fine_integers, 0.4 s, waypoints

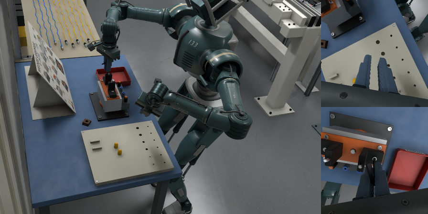R 450 -94 167, 0 0 -100, 42 -91 0, 5. L 369 220 156, 0 -48 -88, -77 57 -31, 14. Base. Camera 821 1250 1155, -34 -68 -65, -93 34 13
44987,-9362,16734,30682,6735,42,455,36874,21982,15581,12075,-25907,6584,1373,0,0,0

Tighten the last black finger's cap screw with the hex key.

44979,-9362,16527,30610,-6997,43,0,36886,21980,15624,12094,-25890,6575,1373,-40,-21,-2
